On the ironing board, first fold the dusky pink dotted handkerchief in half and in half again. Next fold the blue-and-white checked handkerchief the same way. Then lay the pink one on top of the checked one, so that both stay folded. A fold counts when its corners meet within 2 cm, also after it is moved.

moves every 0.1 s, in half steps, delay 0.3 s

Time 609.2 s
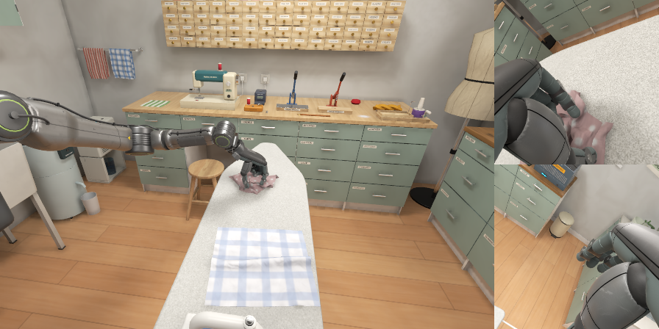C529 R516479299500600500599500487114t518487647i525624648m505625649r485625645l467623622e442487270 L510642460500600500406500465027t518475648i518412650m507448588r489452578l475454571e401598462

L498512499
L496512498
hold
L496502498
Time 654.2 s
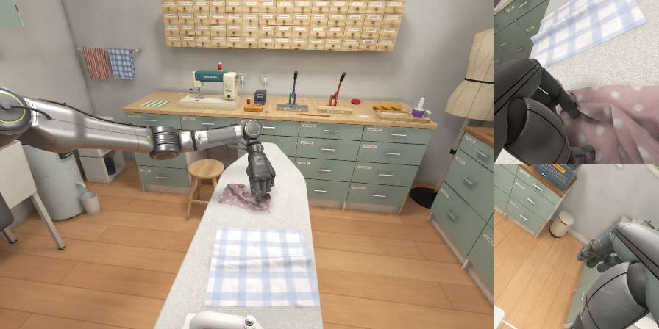C529 R516479299500600500599500487114t518487647i525624648m505625649r485625645l467623622e442488270 L511646445500600499470501595028t518475647i517411649m508448588r488452579l474453571e428594449

L499498488t500516498
L500498489t500512498i500499501
L500496489t500510499i500494501
L500496489t500500502i500493501
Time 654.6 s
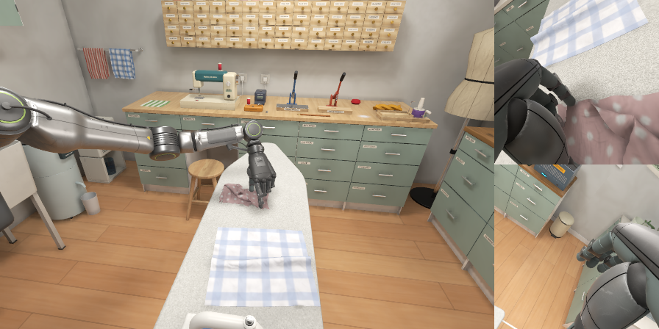C529 R516479299500600500599500487114t518487647i525624648m505625649r485625645l467623622e442488270 L512647444500600499470501595064t518501646i518391648m508448588r488452579l474453571e428595449

L500496489t500492503i501495500
L500496491t500489503i501500500
L499496488t500490502
L499498488500498500500t500492501
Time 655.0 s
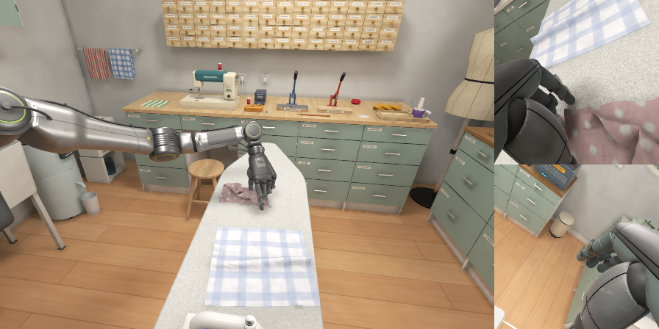C529 R516479299500600500599500487114t518487647i525624648m505625649r485625645l467623622e443488270 L512647443500600498470501595079t518514645i517386649m508448588r488452579l474453571e428595448

L499498488t500493501
L500498491t500494501
L500498491
L500500489
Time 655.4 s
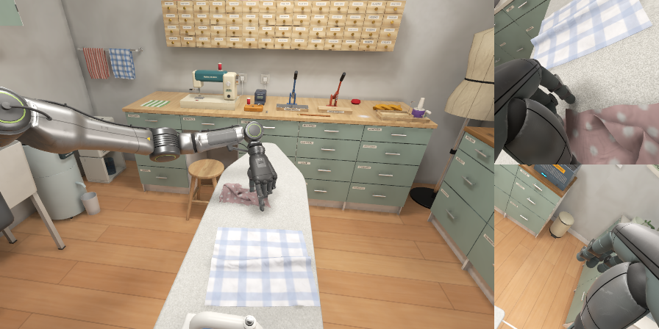C529 R516479299500600500599500487114t518487647i525624648m505625649r485625645l467623622e443488270 L513646441500600499470501595069t518504648i518386649m508448588r488452579l474453571e428595448

L500500489
L500500489
L500498489t500497501
L500498489
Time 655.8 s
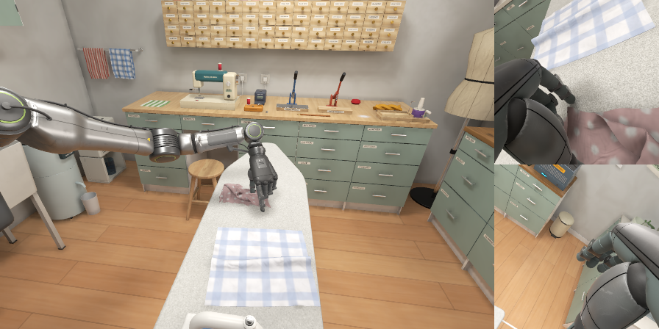C529 R516479299500600500599500487114t518487647i525624648m505625649r485625645l467623622e443488270 L513646440500600499469501595067t518501648i518386649m508448588r488452579l474453571e428596448

L499498488
L499500488t500497500
L499500488
L500500489t500498500
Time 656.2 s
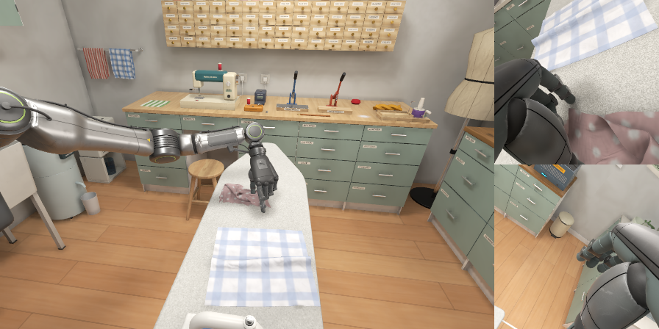C529 R516479299500600500599500487114t518487647i525624648m505625649r485625645l467623622e443488270 L513646439500600499469501595067t518502648i518386649m508448588r488452579l474453571e428596447

L500498489
L501498487
L499498488
hold
